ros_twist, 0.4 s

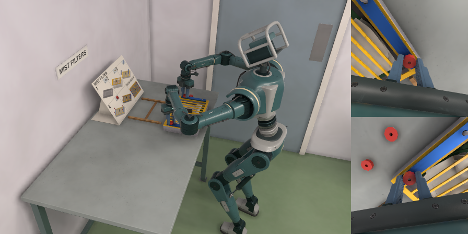R 514 -15 66, 0 -1 -100, -98 22 0, 26. L 429 299 67, -1 1 -100, 52 85 0, 26. Base. Camera -371 1617 1171, 41 -71 -57, -86 -52 2

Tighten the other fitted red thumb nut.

right_twist: {linear: {x: 0.000, y: 0.000, z: 0.000}, angular: {x: 0.01, y: 0.00, z: 1.35}}
right_gripper: {position: 0.041}
left_twist: {linear: {x: 0.001, y: 0.001, z: 0.000}, angular: {x: 0.00, y: 0.01, z: 1.35}}
left_gripper: {position: 0.041}
cmd_vel: {linear: {x: 0.000, y: 0.000}, angular: {z: 0.000}}
